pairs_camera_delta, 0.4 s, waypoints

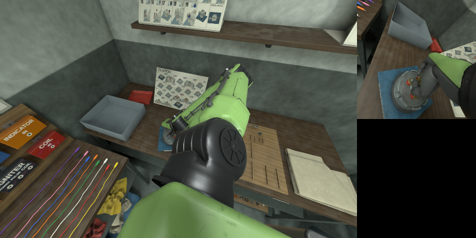R -63 88 764, 5 61 79, -70 -54 46, 9, tips 17 30 106, 18 64 108, 7 44 74, -10 40 66. Base. Head -66 52. Camera 767, 0 -61 -79

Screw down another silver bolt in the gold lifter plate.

position x=-1 y=+9 z=+10 rotation rx=-0.4 ry=-2.1 rz=+1.2 grip=-1 thumb thumb_x=+0 thumb_y=+1 thumb_z=+0 index index_x=+0 index_y=-1 index_z=+0 middle middle_x=+0 middle_y=+0 middle_z=+0 ring ring_x=+0 ring_y=+0 ring_z=+0 | base forward=+0 left=+0 turn_left=+0.0
